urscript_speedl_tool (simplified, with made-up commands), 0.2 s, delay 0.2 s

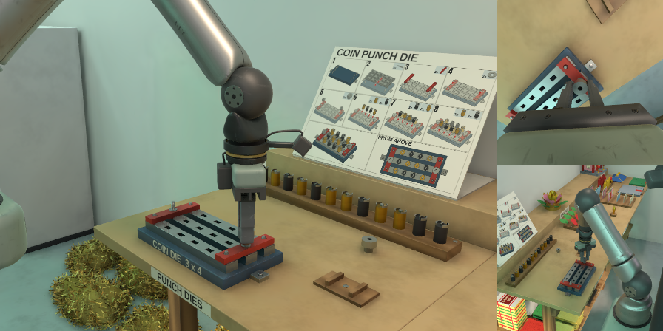R 0 332 720, 1 100 0, 12 0 -99, 27. Base. Camera 405, 0 29 96, 100 -1 0

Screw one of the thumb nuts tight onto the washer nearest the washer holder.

speedl(in_tool([0.000, 0.000, 0.000, 0.00, 0.00, 0.02]), a=5)
rq_move(255)
set_base([0.000, 0.000, 0.00])
